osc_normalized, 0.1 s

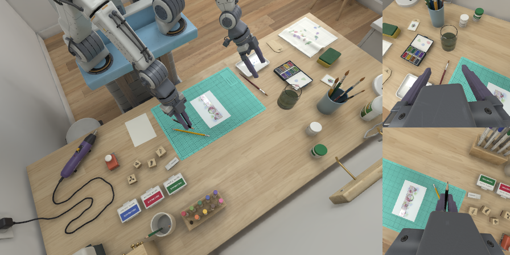R 729 -12 157, 37 14 -92, 28 -96 -3, 7. L 664 381 147, 54 30 -79, 53 -85 4, 80. Camera 1048 -126 839, -40 16 -90, 52 85 -8

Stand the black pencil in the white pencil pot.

[0.118, -0.124, 0.072, 0.022, -0.162, -0.039, 0.99, 0.000, 0.000, 0.000, 0.000, 0.000, 0.000, -1.00]
